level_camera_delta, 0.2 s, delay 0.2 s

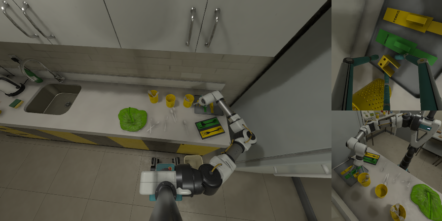R 344 979 637, 6 88 47, -18 47 -86, 56, tips 0 -35 199, 30 17 199, -29 17 199. Base. Camera 1005, 0 88 48, 100 1 0

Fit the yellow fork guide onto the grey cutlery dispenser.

R500500500500500500468t500510499i490494499m509495499 B500500500
